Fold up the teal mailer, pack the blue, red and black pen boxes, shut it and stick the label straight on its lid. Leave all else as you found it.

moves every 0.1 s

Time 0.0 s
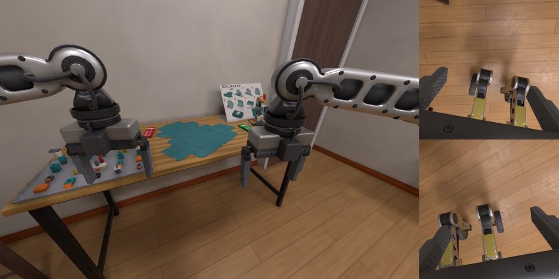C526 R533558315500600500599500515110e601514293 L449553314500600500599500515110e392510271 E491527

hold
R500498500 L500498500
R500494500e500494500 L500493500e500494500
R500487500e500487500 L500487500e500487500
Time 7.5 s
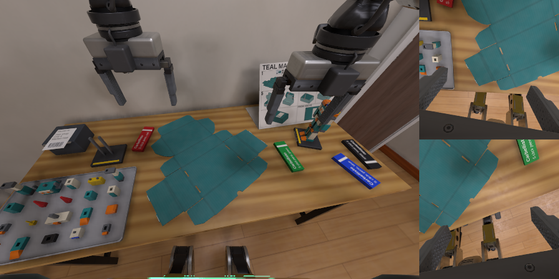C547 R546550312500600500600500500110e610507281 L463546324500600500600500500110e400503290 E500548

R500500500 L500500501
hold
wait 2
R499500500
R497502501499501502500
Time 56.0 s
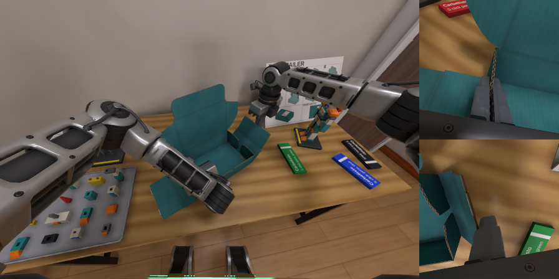C547 R549600360500600500582500557000e590538301 L478613323452551571583499556002e447549308 E500548

R528519520
R528526520
R523534516
R517539512
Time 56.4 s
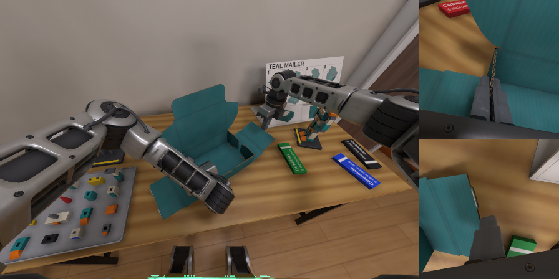C547 R560611368499600500582501557000e586543302 L478613323452551571583499556002e447549307 E500548

R510537507
R504531503
R501518501
hold
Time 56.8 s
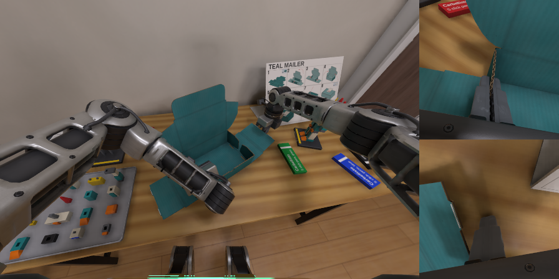C547 R563623369499600500582501557000e581549302 L478613323452551571583499556002e447549307 E500548

R500501500
hold
hold
hold
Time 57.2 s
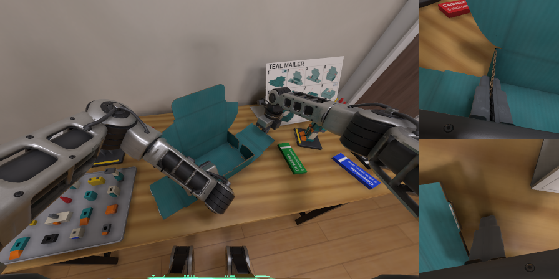C547 R563624370500600500582500557000e581549302 L478613323452551571583499556002e447549307 E500548

R494500504
R488499507500501500500
R488496504
R492492498
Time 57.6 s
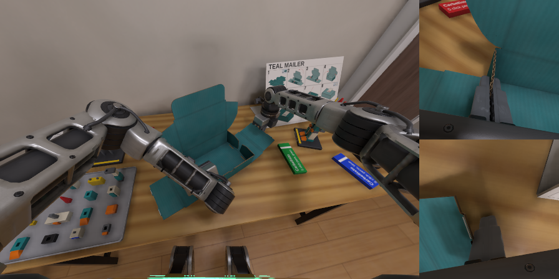C547 R559622371500600500582500557000e578549304 L478613323452551571582499557002e447549307 E500548

R491486494502500502500e517490497
R486482491504500503500
R481482486505500504500
R476484483506499504500
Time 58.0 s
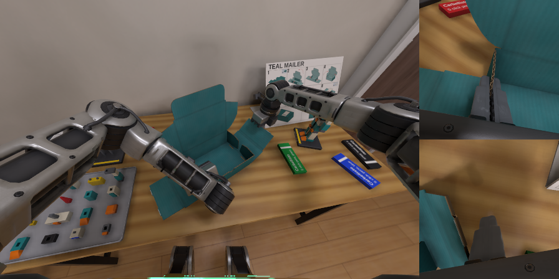C547 R553614367495600507582500557000e587545301 L478613323452551571583499556002e447549308 E500548

R476486483507500505500
R476488484507500505500
R477488484507500505500
R477485484507500505500
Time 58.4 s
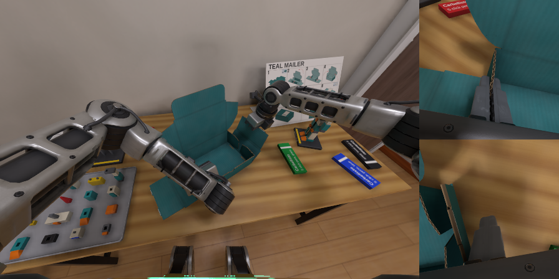C547 R542608359488598518582500557000e595544297 L478613323452551572583499556002e447549307 E500548

R478483485507500505500
R479481486507500505520
R483481488507500506500
R488484491508500506531e511495492
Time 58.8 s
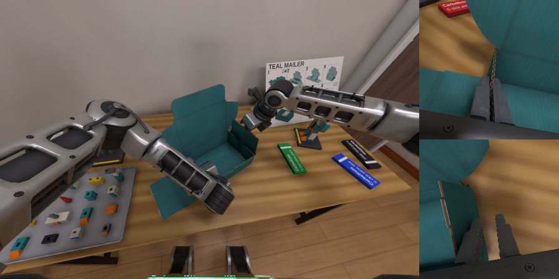C547 R534600353480594529582500557033e600542293 L478613323452551572583499556002e447549308 E500548

R490491493508500505500
R488497493507499505522
R486503491506499506500
R484508489506499506510
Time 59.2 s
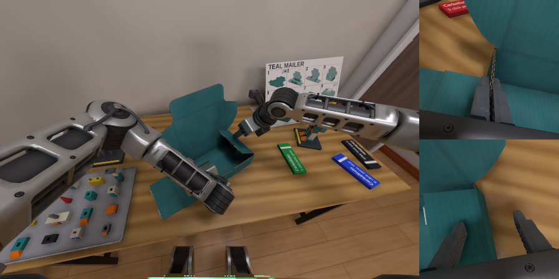C547 R529599350473588539582500557075e604543290 L477613323451550571582499557002e447549307 E500548

R487514491
R491519494501500501495
R494521496
R496521497500500500479
